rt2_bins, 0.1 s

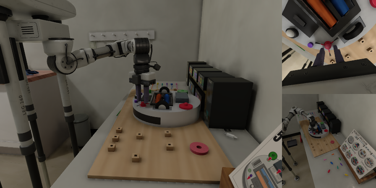R 625 -42 115, 1 0 -100, 84 -54 0, 30. Base. Camera 720 -696 339, -15 95 -29, 99 15 -2

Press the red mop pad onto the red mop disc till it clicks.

0 137 120 138 129 129 128 93 128 128 128
